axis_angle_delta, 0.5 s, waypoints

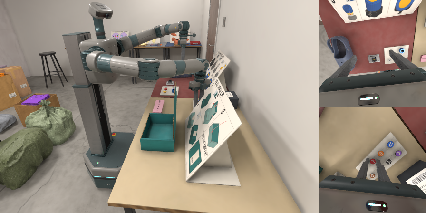R 723 -228 849, 0 0 -100, 83 56 0, 29. L 627 242 1030, 0 0 -100, 0 -100 0, 128. Base. Camera 599 -1240 1367, -11 88 -46, 99 10 -4

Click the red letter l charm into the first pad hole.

right position: 0.0 0.0 -0.6; rotation: 0.96 -0.27 -0.08 0.4
left position: 0.0 -0.1 0.1; rotation: -0.01 -1.00 0.01 0.1
base: 0.0 0.0 0.0
